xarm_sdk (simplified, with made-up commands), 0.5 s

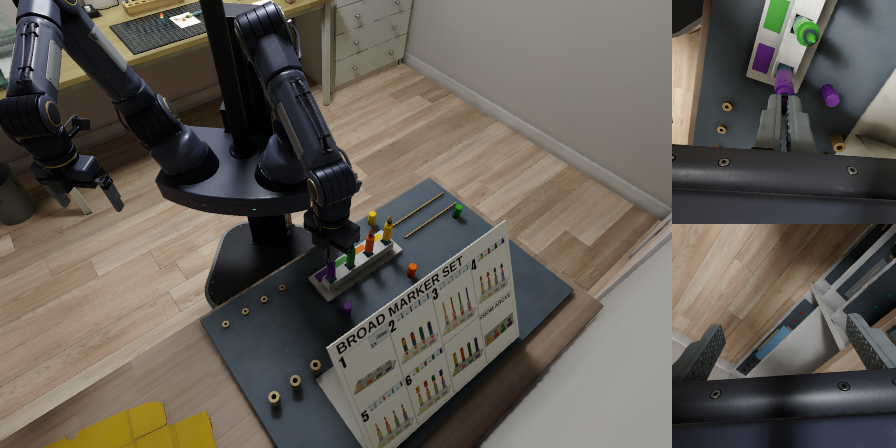R 390 -201 1077, 0 0 -100, 0 100 0, 110. L 417 322 999, 0 0 -100, 53 85 0, 5. Base. Camera 905 366 1726, -62 -4 -78, -9 100 2
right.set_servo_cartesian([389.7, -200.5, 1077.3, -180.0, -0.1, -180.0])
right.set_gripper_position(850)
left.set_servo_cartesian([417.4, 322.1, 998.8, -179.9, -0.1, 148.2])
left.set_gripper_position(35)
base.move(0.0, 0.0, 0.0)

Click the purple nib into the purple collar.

right.set_servo_cartesian([389.7, -200.6, 1077.4, -180.0, -0.1, -180.0])
left.set_servo_cartesian([417.4, 321.9, 989.0, -179.9, -0.1, 148.2])
left.set_gripper_position(0)
base.move(0.1, -0.1, 0.0)
